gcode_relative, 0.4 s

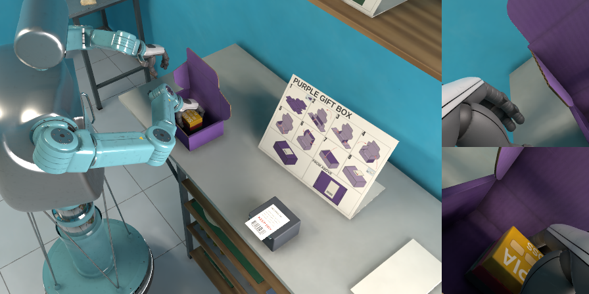R 487 144 820, 0 0 -100, 95 30 0, 49, tips 16 15 125, 21 79 126, 5 79 125. L 424 305 964, 10 6 -99, -84 -53 -11, 30, tips 15 -24 125, 21 -69 126, 4 -70 125. Base. Camera 221 -1121 2091, 20 64 -74, 95 -30 -1

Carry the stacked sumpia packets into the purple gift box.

T1 G91 G1 X0.0 Y0.0 Z0.0 A0.0 B0.0 C0.0 S54.4
T1 M100 (thumb) -0.5 -16.4 2.0
T1 M100 (index) 0.3 12.1 1.0
T1 M100 (middle) -0.2 7.4 0.8
T2 G91 G1 X0.0 Y0.0 Z0.0 A0.0 B0.0 C0.0 S30.1
